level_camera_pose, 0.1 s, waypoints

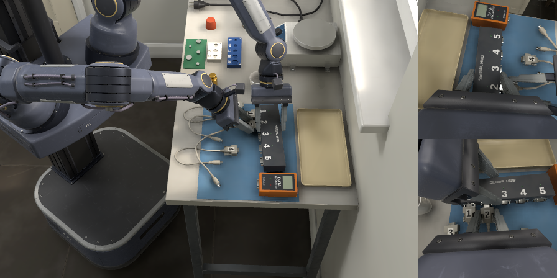R 76 1164 904, 64 77 1, 2 0 -100, 30. L 139 1152 884, 1 82 -57, -100 0 -2, 60. Base. Camera 1189, -3 81 59, 100 3 0
R519791476564577501502500400030 L535788471501582443400500498060 B500500500

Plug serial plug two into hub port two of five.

R522791476565576501502500400000 L533788471501582443400500498050 B500500499
